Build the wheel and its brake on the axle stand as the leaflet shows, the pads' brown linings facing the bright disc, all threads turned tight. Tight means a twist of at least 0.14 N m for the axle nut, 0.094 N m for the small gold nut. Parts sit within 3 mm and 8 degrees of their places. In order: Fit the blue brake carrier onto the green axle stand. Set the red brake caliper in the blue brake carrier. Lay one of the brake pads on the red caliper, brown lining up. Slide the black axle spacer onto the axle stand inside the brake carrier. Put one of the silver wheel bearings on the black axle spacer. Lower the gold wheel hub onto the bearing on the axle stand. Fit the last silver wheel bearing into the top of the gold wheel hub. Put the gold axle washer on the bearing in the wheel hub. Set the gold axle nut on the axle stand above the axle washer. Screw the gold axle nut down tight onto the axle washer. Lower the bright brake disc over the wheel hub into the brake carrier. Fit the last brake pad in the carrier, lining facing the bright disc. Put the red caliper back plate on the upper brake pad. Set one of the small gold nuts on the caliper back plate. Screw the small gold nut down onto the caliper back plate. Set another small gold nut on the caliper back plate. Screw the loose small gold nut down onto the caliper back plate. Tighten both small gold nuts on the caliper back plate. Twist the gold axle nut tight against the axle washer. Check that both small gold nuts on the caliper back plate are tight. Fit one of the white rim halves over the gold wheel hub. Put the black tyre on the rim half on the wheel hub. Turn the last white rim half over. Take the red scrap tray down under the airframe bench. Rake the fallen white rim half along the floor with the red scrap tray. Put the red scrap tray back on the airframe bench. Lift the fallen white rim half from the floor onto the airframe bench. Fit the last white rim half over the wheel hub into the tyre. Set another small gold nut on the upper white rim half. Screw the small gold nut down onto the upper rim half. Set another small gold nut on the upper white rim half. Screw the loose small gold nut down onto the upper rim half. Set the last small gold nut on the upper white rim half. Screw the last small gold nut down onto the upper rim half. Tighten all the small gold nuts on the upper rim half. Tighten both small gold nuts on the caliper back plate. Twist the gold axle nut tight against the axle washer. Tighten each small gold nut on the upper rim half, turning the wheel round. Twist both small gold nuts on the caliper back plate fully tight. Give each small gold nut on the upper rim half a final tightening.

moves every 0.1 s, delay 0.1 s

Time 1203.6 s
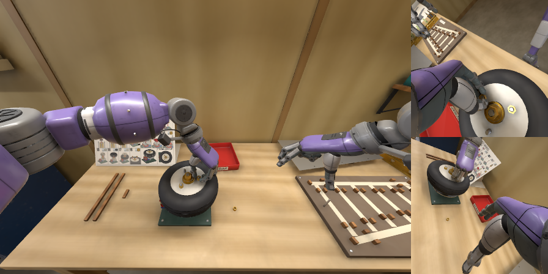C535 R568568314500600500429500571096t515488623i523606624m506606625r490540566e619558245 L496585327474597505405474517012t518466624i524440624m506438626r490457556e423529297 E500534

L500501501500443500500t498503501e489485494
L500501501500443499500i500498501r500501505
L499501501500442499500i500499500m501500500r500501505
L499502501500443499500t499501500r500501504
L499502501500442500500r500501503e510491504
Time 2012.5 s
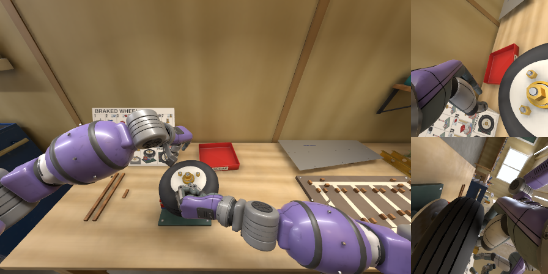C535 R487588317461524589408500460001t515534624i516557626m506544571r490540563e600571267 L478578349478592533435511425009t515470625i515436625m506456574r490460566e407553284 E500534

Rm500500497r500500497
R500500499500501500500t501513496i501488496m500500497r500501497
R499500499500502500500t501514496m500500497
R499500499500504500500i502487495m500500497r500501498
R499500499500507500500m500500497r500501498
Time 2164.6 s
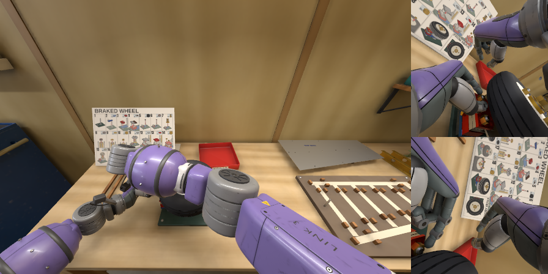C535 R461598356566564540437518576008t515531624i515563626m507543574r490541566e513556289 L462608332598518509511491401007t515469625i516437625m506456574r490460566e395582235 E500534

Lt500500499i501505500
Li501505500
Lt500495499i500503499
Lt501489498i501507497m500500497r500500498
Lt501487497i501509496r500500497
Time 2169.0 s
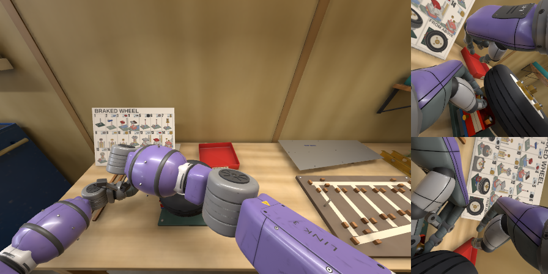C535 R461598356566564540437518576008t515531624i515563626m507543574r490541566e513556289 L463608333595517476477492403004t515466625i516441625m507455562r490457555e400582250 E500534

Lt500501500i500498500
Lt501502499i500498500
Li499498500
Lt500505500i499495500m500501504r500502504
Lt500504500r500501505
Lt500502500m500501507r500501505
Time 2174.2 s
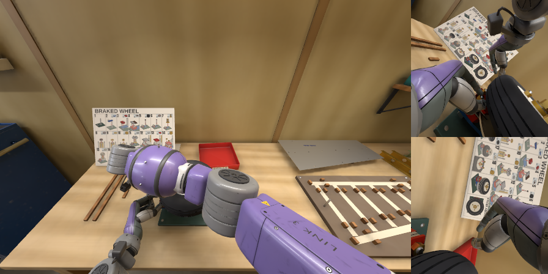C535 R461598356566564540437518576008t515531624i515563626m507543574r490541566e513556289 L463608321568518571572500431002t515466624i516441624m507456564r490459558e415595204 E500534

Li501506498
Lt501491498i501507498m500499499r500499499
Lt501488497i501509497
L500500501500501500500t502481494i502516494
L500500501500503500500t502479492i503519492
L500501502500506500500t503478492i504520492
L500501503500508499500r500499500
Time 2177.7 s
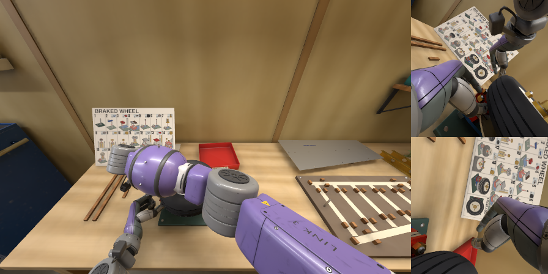C535 R461598356566564540437518576008t515531624i515563626m507543574r490541566e513556289 L463608321568518571572499431014t515473624i516433625m507456574r490460566e415595204 E500534

hold
L500500500499500499500t500499500i500501500
L500501500498499498500t500495499i500505499m500500499r500500499
L500501500497499498500t501490498i501509498m500500497r500500497
Lt501493498i501507498
L500500500499500499500t500498500i500501500m500500497r500500497
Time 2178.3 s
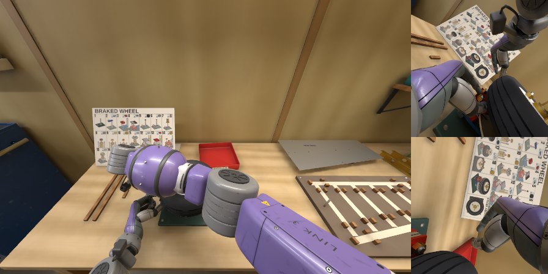C535 R461598356566564540437518576008t515531624i515563626m507543574r490541566e513556289 L463608322568518571573496432007t515469623i516437624m507456572r490459565e414595205 E500534

Lt499506502i499495502m500500502r500500503
Lt499503501i499497501m500500504r500500503
Lt500496499i500504499m500500501r499500500
Lt500496499i500503499m500500497r500500497
hold
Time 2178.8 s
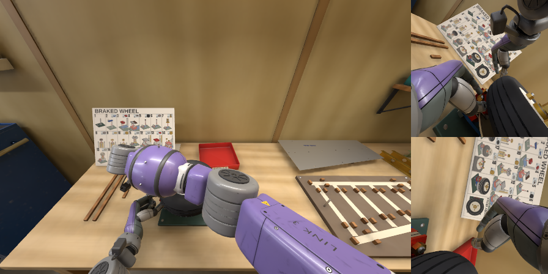C535 R461598356566564540437518576008t515531624i515563626m507543574r490541566e513556289 L463608322568518571573495432007t515469624i516438625m507457573r490460565e414595205 E500534

Lm500500497r500499497
hold
hold
L500500500500502500500t500495499i500504499m500500498r500500499
L500500501500503500500t501494499i501505499m500500497r500499497
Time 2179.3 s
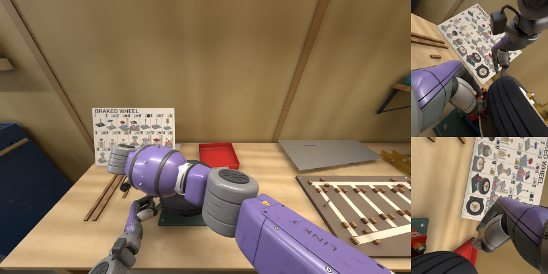C535 R461598356566564540437518576008t515531624i515563626m507543574r490541566e513556289 L463608322568518571573495432004t515467623i516440624m507456569r490459561e414595205 E500534

L499500501500506500500t501494499i501506499
L499500502500508500500t501493499m500500497r500499497
L499500502500510500500t500493498i501506498
L499500502500509500500t500492498i501507498m500499498r500499498
L500500502500507500500t500490497
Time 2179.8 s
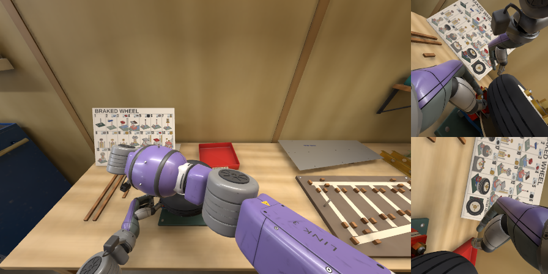C535 R461598356566564540437518576008t515531624i515563626m507543574r490541566e513556289 L463608322577518562563495423002t516466624i516442624m507456564r490457557e407591208 E500534

L500500501500505500500i501507498m499499499
Lt501489497i501508498
Lt501487496i502511497
Lt500490497i501507498m500500499
Lt500488496i501509497
Lt501483494i502514495
L500500501500502500500t503475489i504521490
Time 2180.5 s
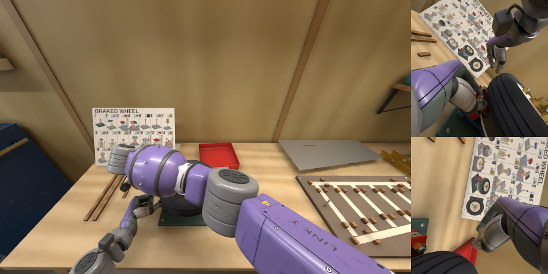C535 R461598356566564540437518576008t515531624i515563626m507543574r490541566e513556289 L462608322580518557559495419003t515466624i516442625m506455562r490457556e404589210 E500534

L500500501500504500500t503473488i505524489
L500500501500505500500t502475489i504522490
L500500501500506500500t501482494i502514495
L500500501500506500500t501487496i502508497
L500500501500505500500i501509497
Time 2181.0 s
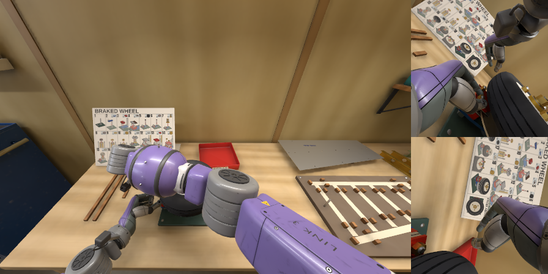C535 R461598356566564540437518576008t515531624i515563626m507543574r490541566e513556289 L462608322584518551553495415002t515466624i516443624m506455562r490457556e401587212 E500534

Lt501485495i502511496
Lt501487495i501509497
Lt501483494i502512496
Lt502480492i503515494
Lt501484494i502513495
Lt500495499i500504499
Lt500501500i500499500
Lt500501500i500498500
Lt500502500i500498500
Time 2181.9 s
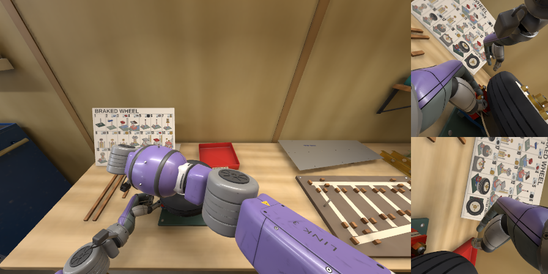C535 R461598356566564540437518576008t515531624i515563626m507543574r490541566e513556289 L462608322586518549550495414004t515467624i516442624m506455562r490457556e400586213 E500534

Lt500502500i500498500
Lt500502500
Li499498500
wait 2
Li500499500
L500500501
L500499500
L500499500
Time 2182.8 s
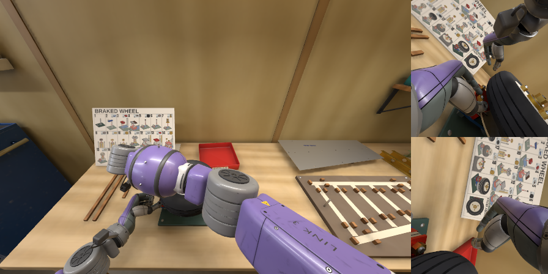C535 R461598356566564540437518576008t515531624i515563626m507543574r490541566e513556289 L463608322586518548550495413009t515470624i516438624m506455562r490457556e400586213 E500534

Lt500501500m500500501r500501501
Li500499501m500501505r500502505
Lt500501500i500498501m500501504r500503506
L499500499t500501500m500501507r500502506
L491498495i499499500r500501505
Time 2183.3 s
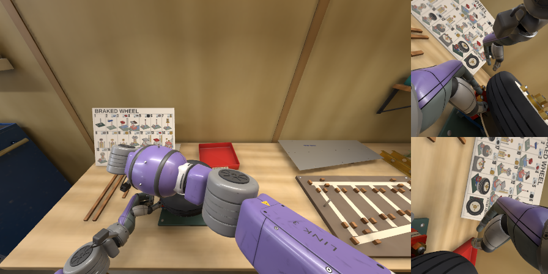C535 R461598356566564540437518576008t515531624i515563626m507543574r490541566e513556289 L463608322586518548550495413010t515471624i516436625m506456566r490459561e399586214 E500534

L483497490m500500503r500500504
R500500500 L479496488m500500502
L480496489m500500502
L487497493m500500502
Lm500500502
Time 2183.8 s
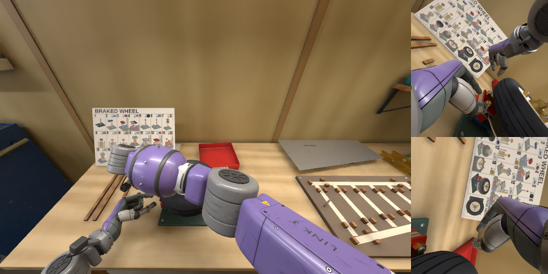C535 R461598356566564540437518576008t515531624i515563626m507543574r490541566e513556289 L454606317586518548550495413011t515471624i515435625m506457572r490460566e398582207 E500534

Lm500500502
hold
R500498500
R500485500e504488507
R501469500e507476513 L499498501500501501500
R507457499499500502500e516467518 L493490511501502505500
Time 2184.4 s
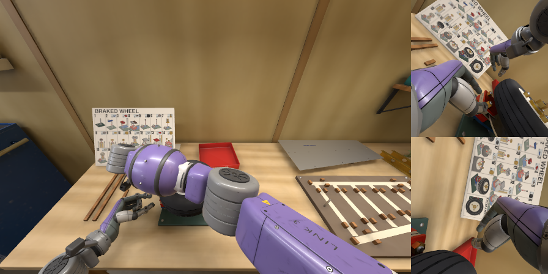C535 R461596356566564540437518576008t515531624i515563626m507543574r490541566e513554289 L453606317586518548550495413011t515472624i515435625m507457574r490460566e398582205 E500534

R514454495498500503500e527463521 L485481522502504510500
R530466490496500506500e546469524 L479473531502507514500
R544482485494500508500e562480522 L477470534502508517500
R550490483493501510500e567490515 L478468534503507517500
R548494483493501509500e561499508 L480472531502506516500
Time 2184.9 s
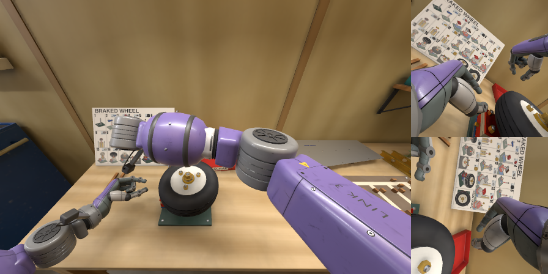C535 R473578352561570537435516574008t515531624i515563626m507543574r490541566e533539300 L446596328585533541541507409011t515472624i515435625m507457574r490460566e383565222 E500534

R540496485494501508500 L483477526502506513500
R530497489496500506500 L487483518502504510500
R523497491497500505500 L492487513502503508500
R523498491497500504500 L493489513501503508500
R523498492496501504500 L494490512501504507500
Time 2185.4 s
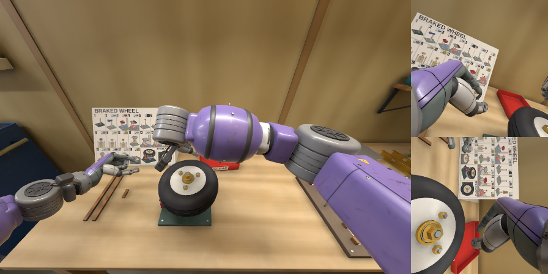C535 R491575344550580531433513573008t515531624i515563626m507543574r490541566e557540302 L438586340580549535530518406011t515472624i515435625m507457574r490460566e377547236 E500534

R523498493496501504500 L495491512501503507500
R521498493497500504500 L497493510501503507500
R521497492497500504500 L497492510501503508500
R522497492497500504500e526499492 L497493509501504508500
R525497491497500505500 L497492510502504509500
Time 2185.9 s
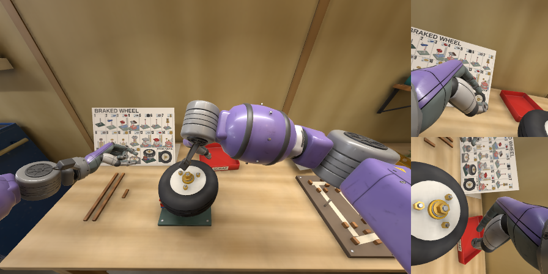C535 R502574340544586527432512573008t515531624i515563626m507543574r490541566e571542299 L435582346575559532522523405011t515472624i515435625m507457574r490460566e377538243 E500534

R534496488496500507500 L498492513502505512500e503487514
R543496485494500509500e548508476 L500492515502506515500
R550495483494501510500e553508468 L502492516502507517500
R553495481493501510500 L503493516503508518500
R553493481493500510500 L506495514503508518500
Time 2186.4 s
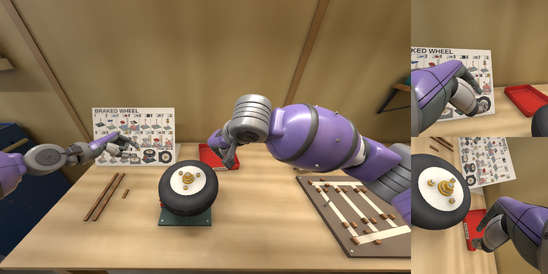C535 R521573333532593519431509572008t515531624i515563626m507543574r490541566e593544288 L435579352563573527507530405011t515472624i515435625m507457574r490460566e379531250 E500534

R553494481493500510500 L509498512503508518500
R553495482493500510500 L512498509503508518500
R554495482493500510500 L514498507503508518500
R554494482493500511500 L517498506503507518500
R552494482494500510500 L520499504503507517500
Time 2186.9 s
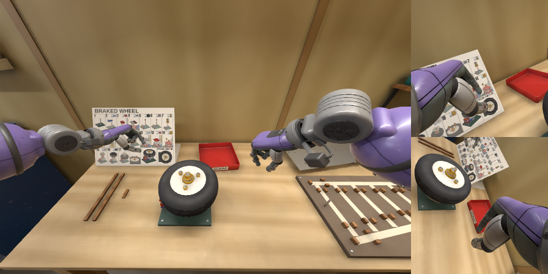C535 R547570322514599508430504571008t515531624i515563626m507543574r490541566e617541261 L439578358540588524483533407011t515472624i515435625m507457574r490460566e383524260 E500534

R546495484494500509500 L523499501502508518500
R536497487495501507500 L526500499502508518500
R520498493497501504500 L529500497503508518500
L532500494503508517500
L535500491503508517500
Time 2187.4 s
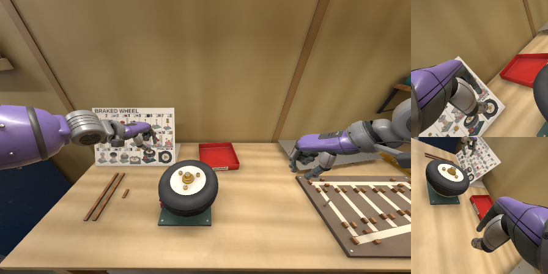C535 R567568315500600500430500571008t515531624i515563626m507543574r490541566e626533239 L450578358514596525460529413011t515472624i515435625m507457574r490460566e388520268 E500534

L539500489503508518500
L542500487503508518500
L542500486502508517500
L540500486502507516500e529487525
L533500489502506513500e530486522
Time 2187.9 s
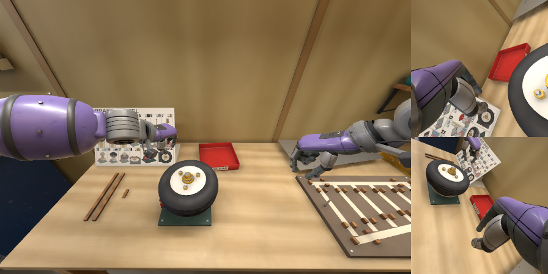C535 R567568315500600500430500571008t515531624i515563626m507543574r490541566e626533239 L469578352488595530441517421011t515472624i515435625m507457574r490460566e399516280 E500534

L520500493501504508500
R500500500
L500500499500500500500
L499501500
hold
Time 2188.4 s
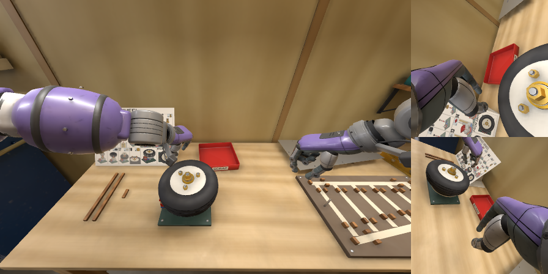C535 R567568315500600500430500571008t515531624i515563626m507543574r490541566e626533239 L478577349477592533435511425011t515472624i515435625m507457574r490460566e407512286 E500534

L498500499
L489497492497501499500
L478495484495501497500
L468493477493502495500
L462492472491502494500
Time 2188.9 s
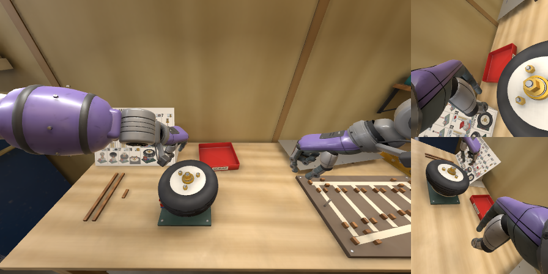C535 R567568315500600500430500571008t515531624i515563626m507543574r490541566e626533239 L474576346479593530434509425011t515472624i515435625m507457574r490460566e402511282 E500534

L460491470490502494500
L461491470490502495500e468504455
L460491470490503495500e470511453
L461491471490503494500e473521454
L460491470490503494500e477523453
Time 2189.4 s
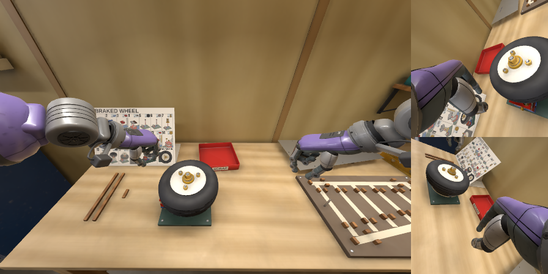C535 R567568315500600500430500571008t515531624i515563626m507543574r490541566e626533239 L454572330490598515432504427011t515472624i515435625m507457574r490460566e384514260 E500534

L461492471490502495500
L466493475491502496500
L473494480493502496500
L484496488496501498500
hold
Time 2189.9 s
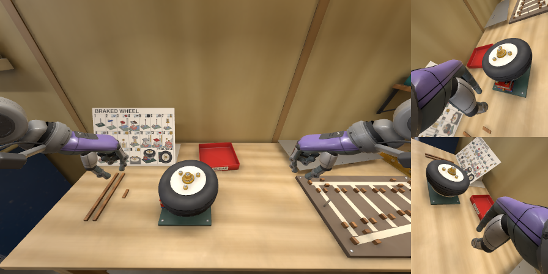C535 R567568315500600500430500571008t515531624i515563626m507543574r490541566e626533239 L437569316499600501429500429011t515472624i515435625m507457574r490460566e376525240 E500534

hold
hold
hold
L500505504497497494500
L500510507495494488500
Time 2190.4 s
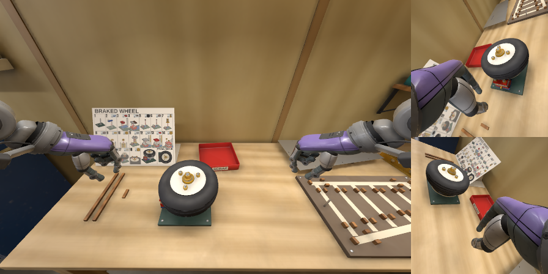C535 R567568315500600500430500571008t515531624i515563626m507543574r490541566e626533239 L435568315500600499429500430011t515472624i515435625m507457574r490460566e376525238 E500534

L500514509493492484500
R497500501 L500513508493492484500
R484502505502500497500 L500514508493492484500
R468504511504499494500 L500513508494492485500
R455505517505499491500e483517549 L500514509494492485500
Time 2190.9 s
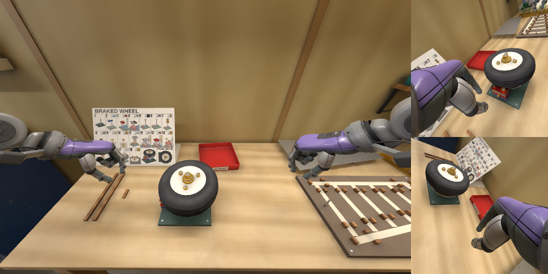C535 R565568316502600501430501571008t515531624i515563626m507543574r490541566e625534241 L436574319526596490439508421011t515472624i515435625m507457574r490460566e376527239 E500534

R447505520506500489500 L500514509494492484500
R444505520507500489500 L500514508494492484500
R442506519508500489500 L500514507494492484500
R444506519508500489500 L501514508494492484500
R444506520507500489500e446505554 L501514508494492484500
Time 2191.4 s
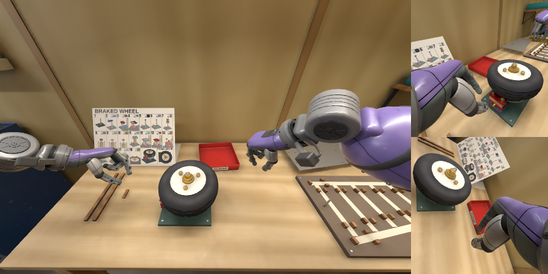C535 R539571326520597511430506571008t515531624i515563626m507543574r490541566e611544271 L438581323553583485454513412011t515472624i515435625m507457574r490460566e376529242 E500534

R443506520507500489500e443501548 L501515508493492484500
R445506519507500489500e442498540 L501514507493492485500e501511507
R454505515506500491500 L502511506495493487500e502515505
R462505513505499493500 L502510504496494489500e501519500
R468504511504499494500 L501508504496495491500e501521498
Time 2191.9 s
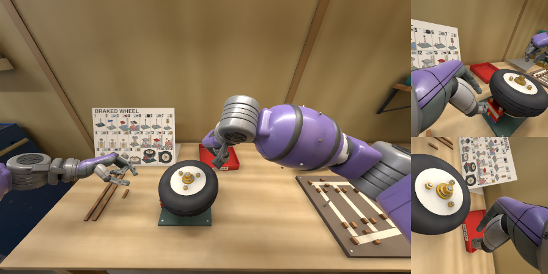C535 R513574336538590522432511572008t515531624i515563626m507543574r490541566e583544294 L439587327575564485470513405011t515472624i515435625m507457574r490460566e377534245 E500534

R468504512504500493500 L501509503496496491500e502524497
R464504513505500493500 L501510504496495490500e503526497
R460505514505500493500 L501511505496494489500e504527496
R455506516506499492500 L501512506495493487500e506530496
R449505518507499490500 L502513506494492485500e508534495
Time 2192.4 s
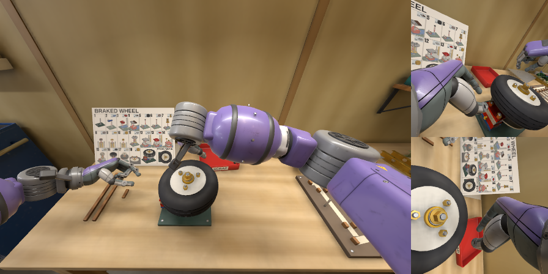C535 R495576343549583528434514573008t515531624i515563626m507543574r490541566e561542301 L440591329586549488481510402011t515472624i515435625m507457574r490460566e379546244 E500534

R445507519507499489500e432488499 L503517506493492484500e511537494
R444508519507500489500e429489491 L505518505494491485500e512537493
R450512518507500491500 L510520504495490486500e514535491
R459520515506499492500 L517522501496490489500e515534489
R474528510504499495500 L522522499497491493500e515531487
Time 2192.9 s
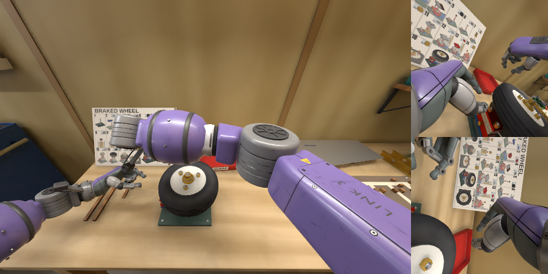C535 R468579353564568537437518575008t515531624i515563626m507543574r490541566e526538298 L443599332597523498498502400011t515472624i515435625m507457574r490460566e384564241 E500534

R488533504 L523519497499492497500e514526486
R498535501 L517512497500494500500e509517490
R500535500
R500524500 L501501500
hold
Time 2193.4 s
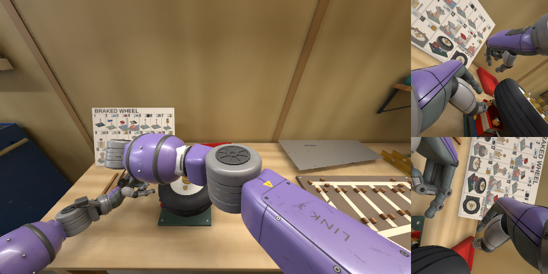C535 R461595356566564539437519576008t515531624i515563626m507543574r490541566e513546292 L452606332598518509510499400011t515472624i515435625m507457574r490460566e390575236 E500534

R500502501
hold
hold
L511502501498498499500
L521503502496496499500e505507500
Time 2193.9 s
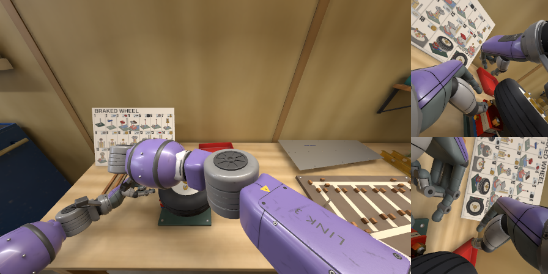C535 R461598356566564539437519575008t515531624i515563626m507543574r490541566e513547292 L452606332598518509510499400011t515472624i515435625m507457574r490460566e390575236 E500534

L522502502496497499500e506508501
L517502502497498500500e506506502
L513502502e505505502
L511502502
hold
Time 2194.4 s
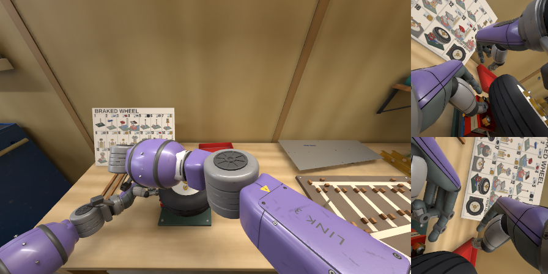C535 R461598356566564539437518576008t515531624i515563626m507543574r490541566e513547292 L461608333598518513514494401011t515472624i515435625m507457574r490460566e392578236 E500534

hold
hold
L500500499t500498500i500502500
L501501499t500496500i501505500
Lt500496500
L500500499t500496500i501505500
